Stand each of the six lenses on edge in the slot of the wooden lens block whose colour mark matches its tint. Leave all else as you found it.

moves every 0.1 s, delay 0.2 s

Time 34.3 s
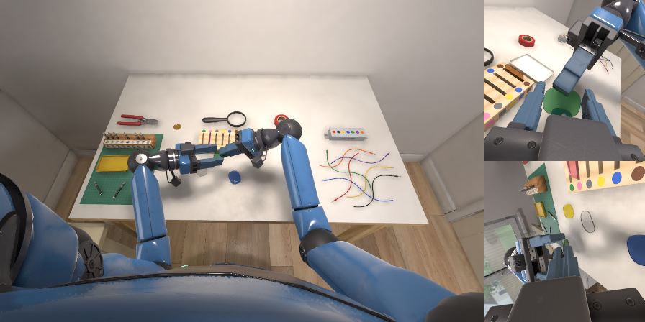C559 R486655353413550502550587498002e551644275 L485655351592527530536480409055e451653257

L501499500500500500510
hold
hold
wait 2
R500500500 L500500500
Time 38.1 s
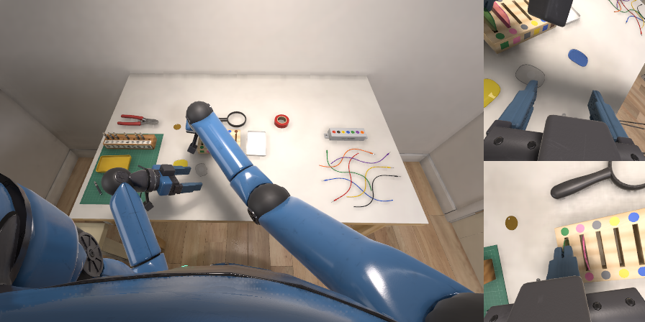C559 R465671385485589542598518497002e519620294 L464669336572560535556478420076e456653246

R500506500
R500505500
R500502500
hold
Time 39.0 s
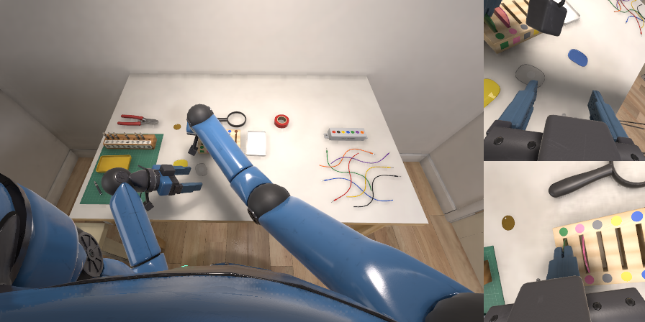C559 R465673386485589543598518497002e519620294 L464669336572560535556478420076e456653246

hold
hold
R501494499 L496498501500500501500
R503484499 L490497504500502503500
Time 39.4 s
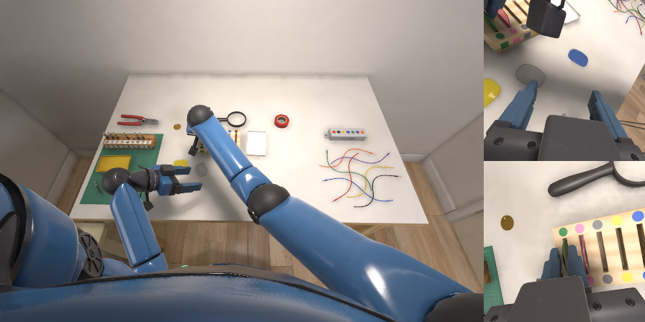C559 R465674385485589543598518497013e519620294 L464669336572560535556478420076e456653246

R508473498499500501500 L497495508501504507500
R514464496 L518494510502507512500
R522462493497499505500 L536494510502509514500
R530467489493496512500 L545495509502509514500
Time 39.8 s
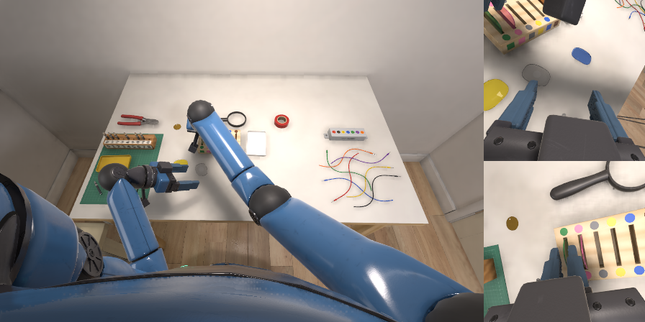C559 R468665385484589542598519497013e521622293 L463667338569565532554483418076e454653250

R532477487490494517509 L548500508502508512500
R530486486489494520500 L550506508501507511500
R525493488489494519500 L546512508501505508500
R521498489490494517500 L538518507501503505500
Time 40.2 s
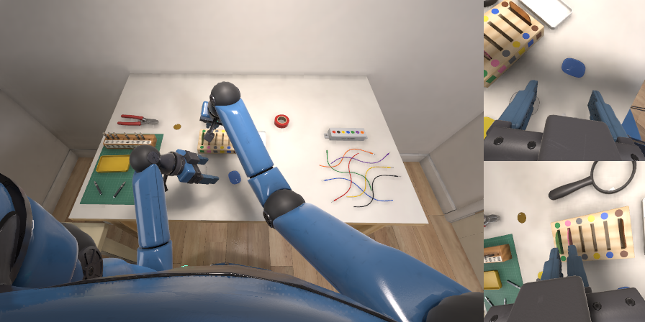C559 R479652380465588531593537500013e533629294 L482667343558577526545496411076e452653255

R515499491492496514500 L526520505501502503500
R510500494495497509500 L515518502
R506500497497498505500 L506512501
L501505500
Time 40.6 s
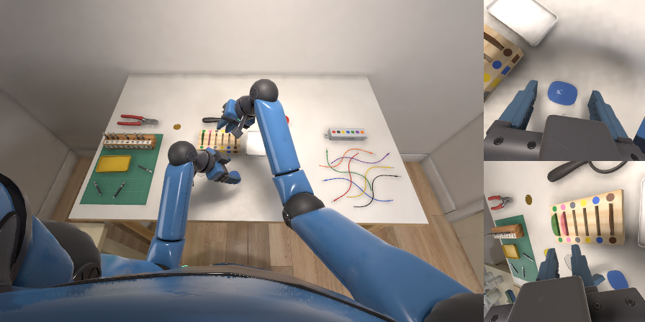C559 R487651375443580517582558500022e542631293 L497674345553581524541500409076e452653257

L500501500
hold
hold
L502505500500501500500
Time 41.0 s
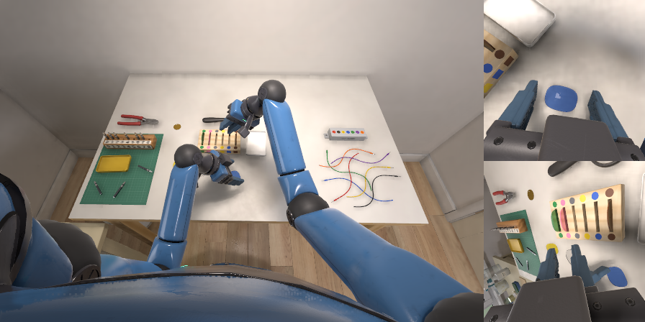C559 R489651375441579515580560500022e543631293 L498676346553581524541500409076e453653256

L503511501
L503513501
L501512501500500499492
L500508500
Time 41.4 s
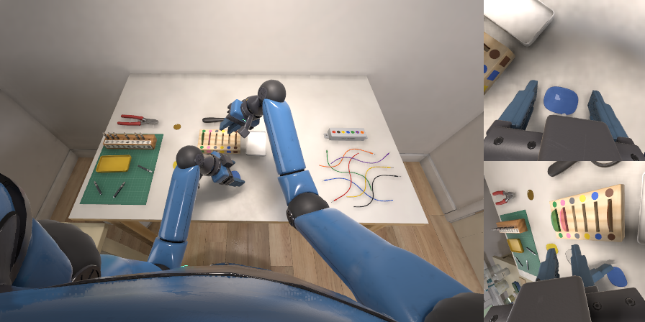C559 R489651375441579515580560500022e543631294 L499680346554581524540500408076e453653256

L500505500500500500477
hold
hold
R500500500
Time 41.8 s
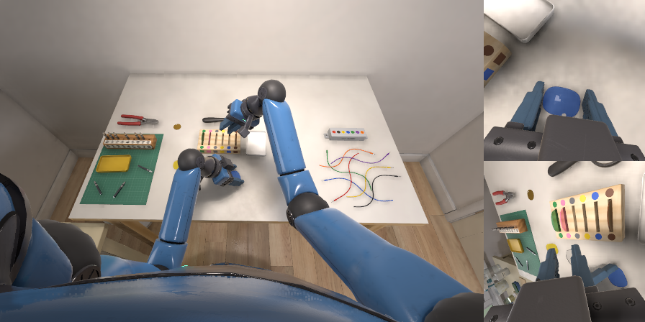C559 R489651375441579515580560500022e543631294 L499683346554581524540500408055e452653256

R501500500500500501500 L500500500
R503499498500500503500 L499491501
R506499495499500505500 L498478503500501499500
R510498491498500507500 L496466509501502493500
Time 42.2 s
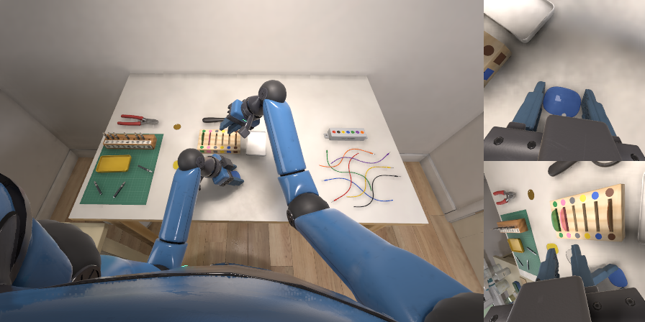C559 R489651375439578515579562500022e544632293 L499681346554581524540500408055e453653256

R513497489497499510500 L493461515501502486500
R515498488497499511500 L492465519502503480500
R514498488497499512500 L493471519503504477500
R513499487497499512500 L492476518503505475500
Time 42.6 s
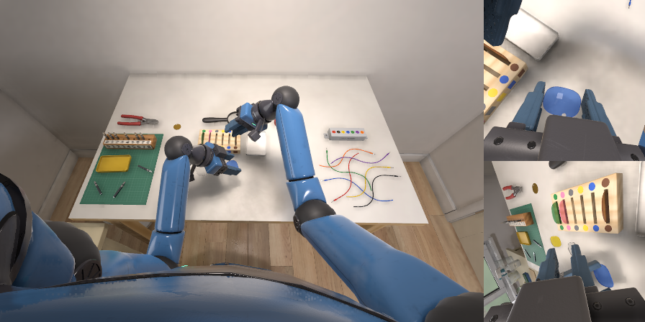C559 R494650370429569512570572498022e549636289 L496666352569569523536494407055e452652263

R512499488497499511500 L492480517503504475500
R509501489497499510500 L493484515502503478500
R505503491498500509500 L494487512502503482500
R500503495499500506500 L495491508502502487500
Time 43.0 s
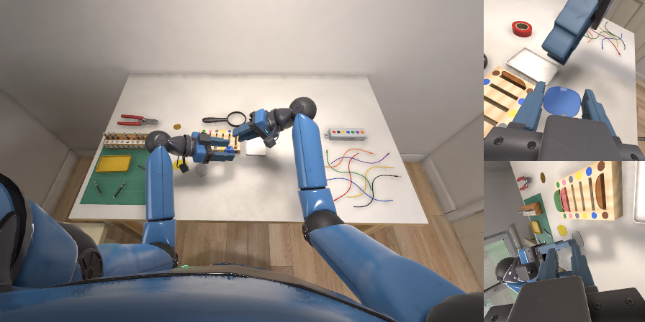C559 R500650365418557508557582495022e554640284 L493657359590539520527487405055e450651270

R497503497499500503500 L497495505501501491500
R497502499 L498497503
hold
hold
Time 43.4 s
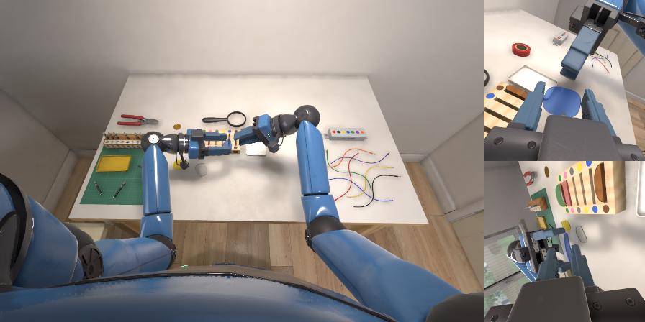C559 R499651363415552508552585494022e555641282 L492654362595525519523485404055e449651273

hold
R494503500
R489506501500500501500
R487507501
R488506501500500501492
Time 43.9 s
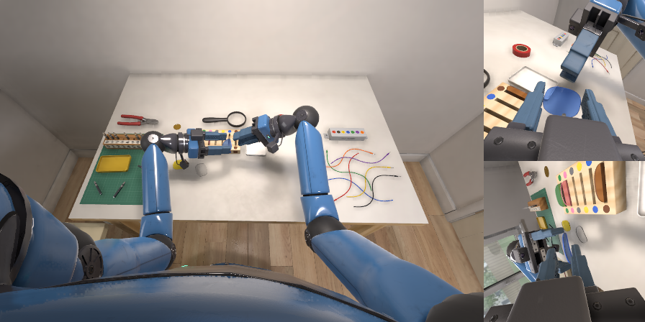C559 R497652364415552508552585494022e554641282 L492654362595525519523485404055e449651273

R491505500
R495503500500500500478
R498501500
hold
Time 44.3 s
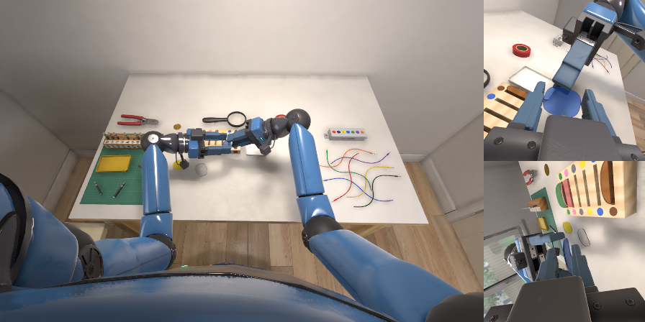C559 R493655364414551507551586494022e553641282 L492654362595525519523485404055e449651273

hold
L500500500500500500510
hold
hold
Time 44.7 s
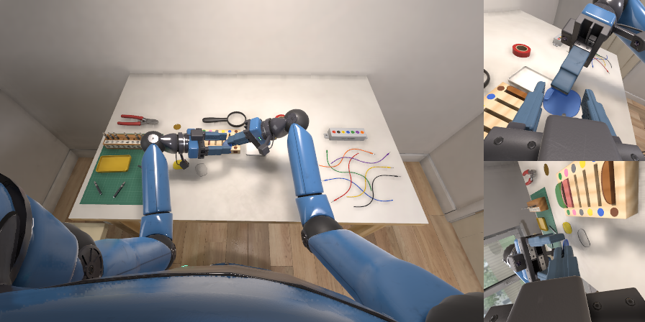C559 R493655364414551507551586494002e553641282 L492654362595525519523485404055e449651273

hold
hold
hold
R501499500 L499499499
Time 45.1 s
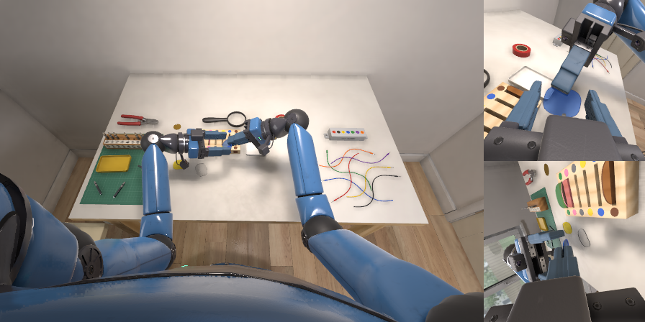C559 R493655364414551507551586494002e553641282 L492654362595525519523485404065e449651273

R506493503 L492498498
R511486508500501498500 L484497496
R510484513502502491500 L474497493499500504500
R506486517503502483500 L468499490499498509512
R501490517504503478500 L470502490499497514500
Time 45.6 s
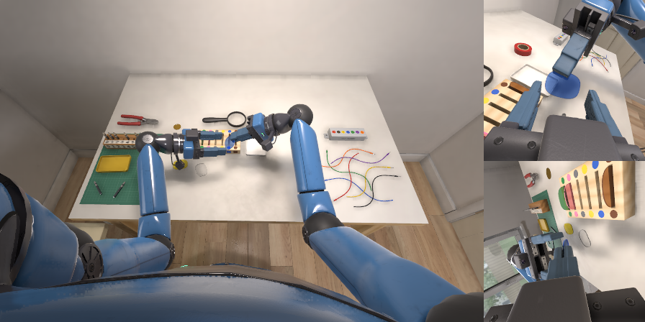C559 R496651367418556509555583494002e553639285 L485654360594528519523485404065e447651273

R499495515505503477500 L476507491498496517500
R498498515505503476500 L480510493497496519500
R497500515504504476500 L484511493497496519500
R496503514505504476500 L486513494497496519500
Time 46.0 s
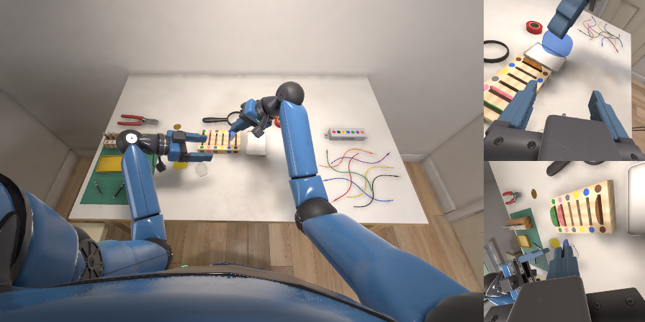C559 R496648375441579517580560496002e546632293 L474656357584550523532489406077e447651271

R495507514505503476500 L487515495497496519500
R493514516505503477500 L488519495498496519500
R491522516504503479500 L490524495498496518500
R492530512503502487500 L495528497498497513500
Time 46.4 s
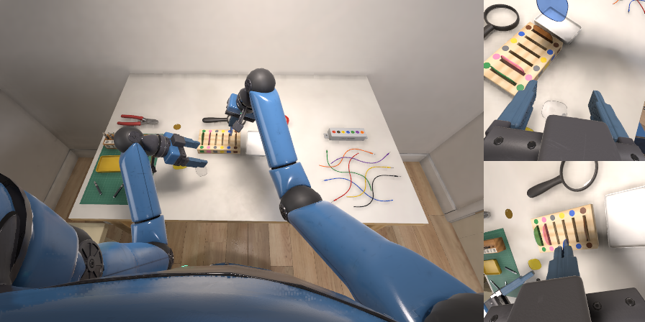C559 R494651381473593525596529494002e536626297 L468663354564572525540496409077e448652268

R493533508502501495500 L499528499499498508500
R496528504 L502523499
R499519501 L502515500
R500510500 L501507500
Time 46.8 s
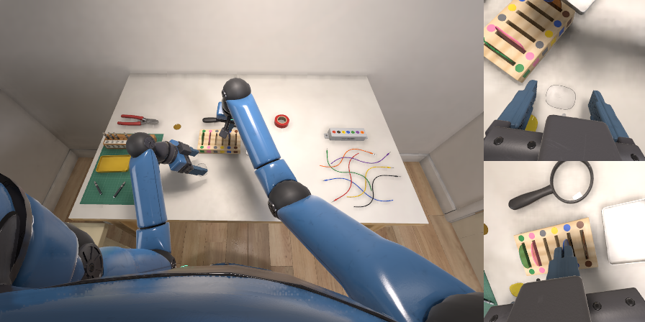C559 R491664385486595527598517493002e531624298 L467675353553581526544500410077e450652264

hold
R500500500 L500500500
hold
L501500500
R501502499 L501502501500498500500
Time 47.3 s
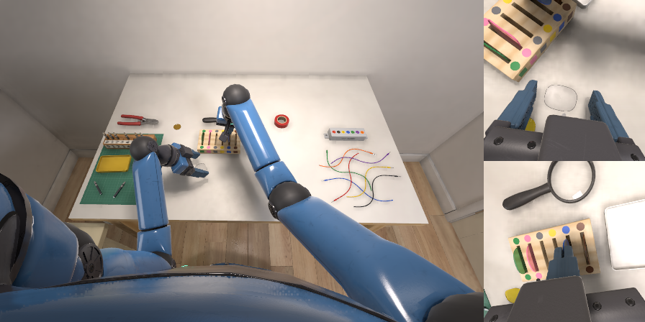C559 R491667386486595528598517493002e531624297 L467677353553581526544500410077e450652263

R501504499 L502503501500497500500
R500505500 L502504501500497500500
R500505500 L501505501500497500500
R500505500 L501505501
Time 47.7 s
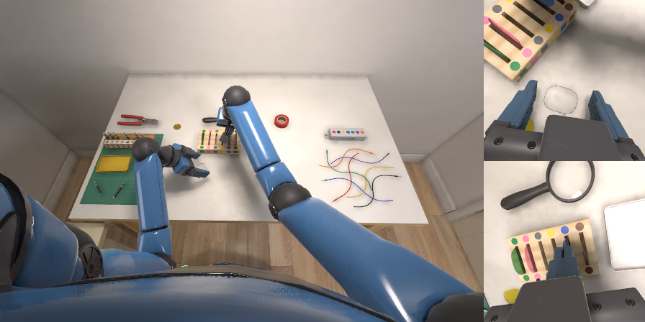C559 R491668385485595528598517493002e532625297 L467678354552581527547500412077e450653262

R500505500 L501504501500499500500
R500505500 L501504501
R500505499 L500505500500499500500
R500505499 L500505500
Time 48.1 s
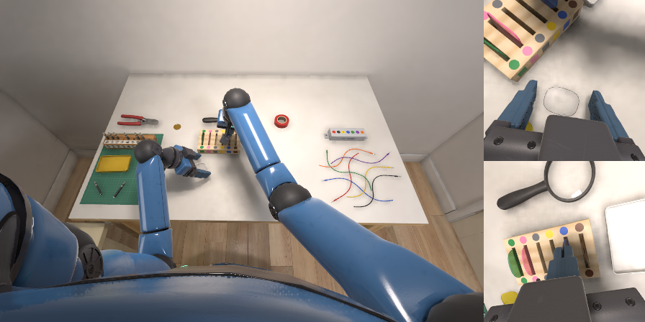C559 R491671385485595528598517493002e532625297 L468680354552581528549500413077e451653261

R500505500 L500504500
R500505500 L500504500
R500505500 L500504499
L500503499
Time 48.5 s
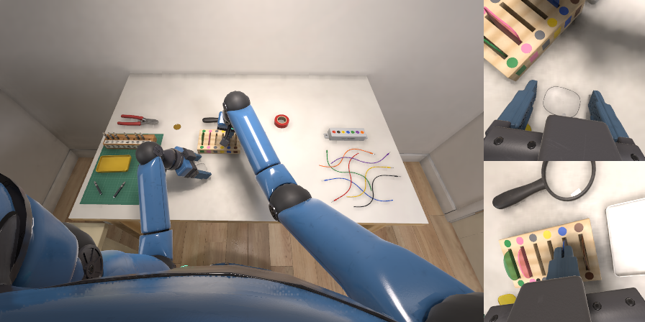C559 R491673385485595528598517493002e532625297 L468682355552581529549500413077e451653261

hold
hold
R500502500500500500511 L500501500500500501477
hold
hold
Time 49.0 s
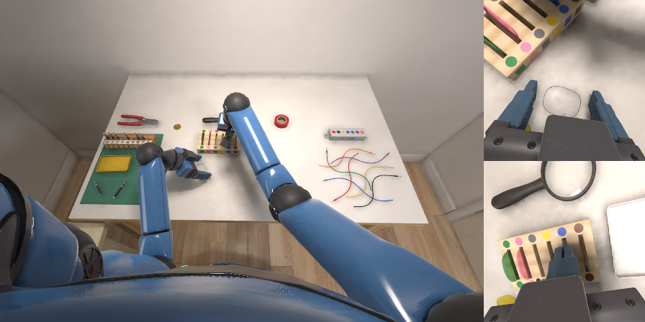C559 R491673386485595528598517493002e532625297 L468683355552581529549500413077e451653261

hold
hold
L499502501499500499497
R500497500 L500500500
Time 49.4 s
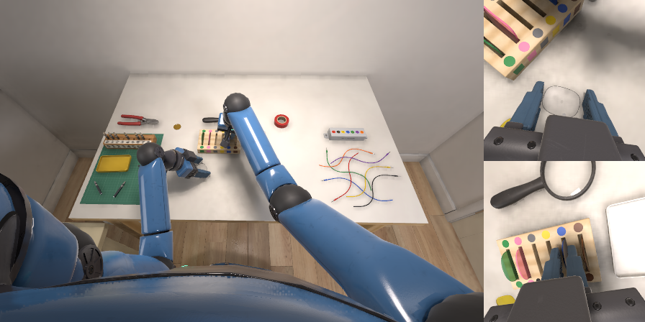C559 R491674386485595528598517493013e532626297 L468683355551581529549501413055e451653261

R501487499 L500493500500500500500
R502476497 L501482502
R502463493499499503500 L501471506501501496500
R501456487498499508500 L502464509501502490500
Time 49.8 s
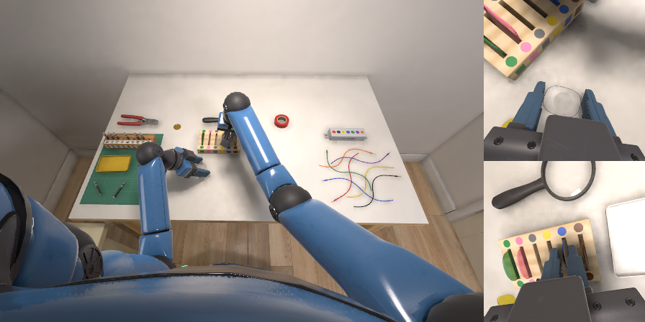C559 R491670385485595528598517493013e532626296 L468680354551581529549500413055e451653262

R496463483497498516500 L503467511502503485500
R492475480497497523509 L503472512502503481500
R490483481496496527500 L503478512502503479500
R489489482496495527500 L503481511503504479500
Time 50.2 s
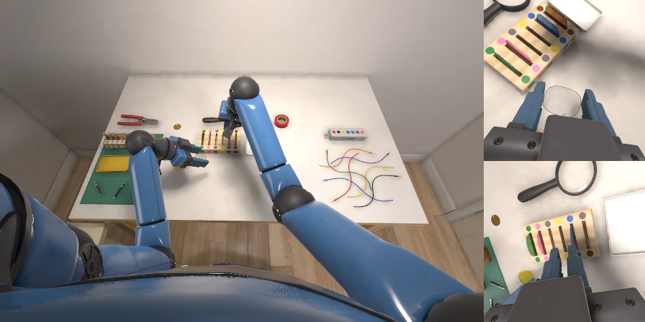C559 R490654379468592525594534494013e537629294 L469667359565570529546494411055e448652270

R487493484496496527500 L503484511503504480500
R486496485496496527500 L502485511503503480500
R486499487497497524500 L502488509502502482500
R486502490497497520500 L501490507502502485500
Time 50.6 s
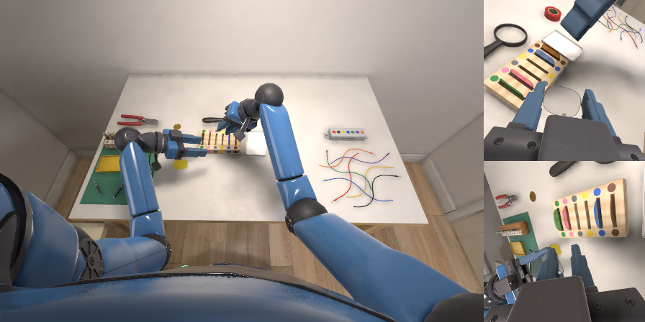C559 R485650372434573517574568497022e545636288 L470659364585546527537484409055e445650275

R486504493498498514500 L501493505501502489500
R488505497499499509500 L500496503501501493500
R492503499 L500498502
hold
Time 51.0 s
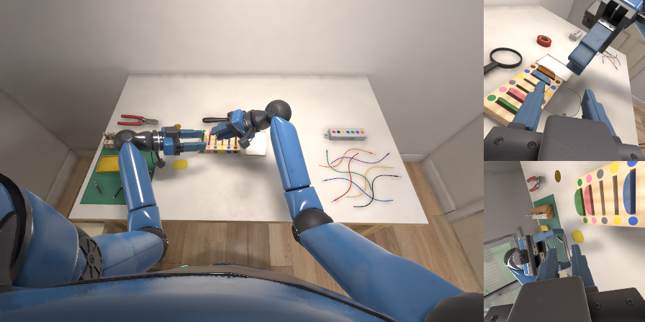C559 R479651368417554513554584496022e547638285 L471655367593527525531479407055e443649278

R500500499
hold
hold
hold
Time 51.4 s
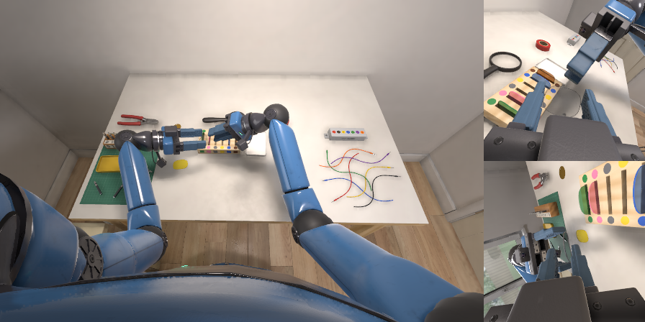C559 R478651368415552512552585496022e547638285 L471654367594525525530479407055e443649278

R494503501
R489506502499500500500
R488507502499499501500
R489506502499500501492
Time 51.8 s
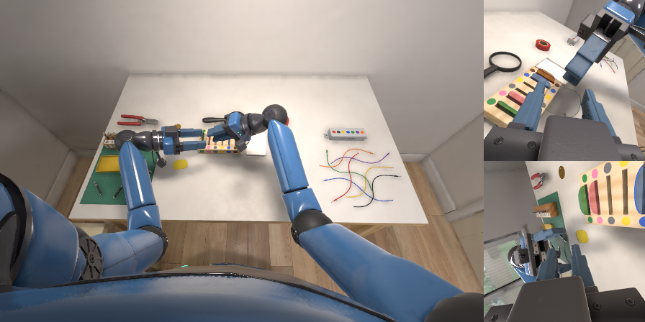C559 R476653368415552512552585496022e545638285 L471654367594525525530479407055e443649278

R492505501
R495503500500500500478
R498501500
R499500500
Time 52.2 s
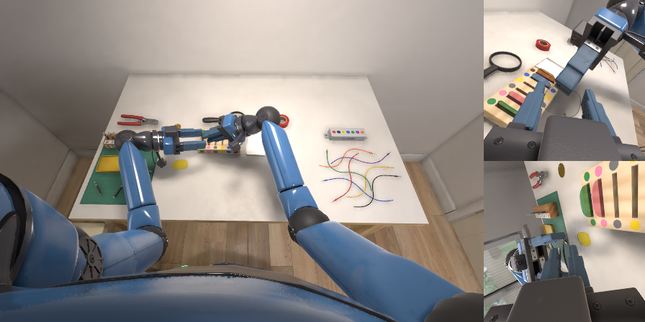C559 R472655369415551511551586495003e544637286 L471655367593525525530479407055e443649278

hold
L500499499500500500510
hold
hold
L501500500
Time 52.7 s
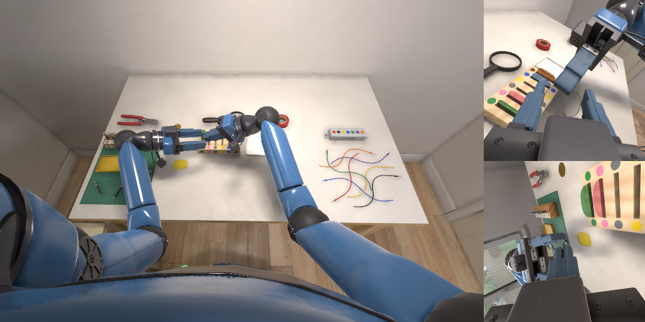C559 R472655369415551511551586495002e544637286 L470654367593525525531479407062e443649278

R501499500 L499500500
R505494502 L490498497
R510489505500500499500 L481496493500499500500
R512486509501501494500 L476496492497492503500
